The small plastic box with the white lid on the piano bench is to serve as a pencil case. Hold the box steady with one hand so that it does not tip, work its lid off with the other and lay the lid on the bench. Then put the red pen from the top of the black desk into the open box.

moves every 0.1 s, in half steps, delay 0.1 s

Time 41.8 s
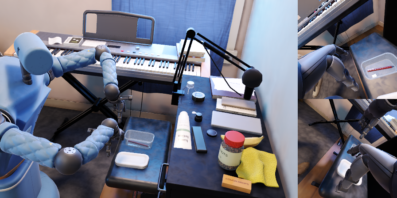C530 R469736553500600500517500599096t517482619i529608623m506612622r481612618e440677458 L475724604510599494496495400071t517513622i529395624m506456575r487459567e443657650

hold
hold
hold
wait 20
Ri500503498
done
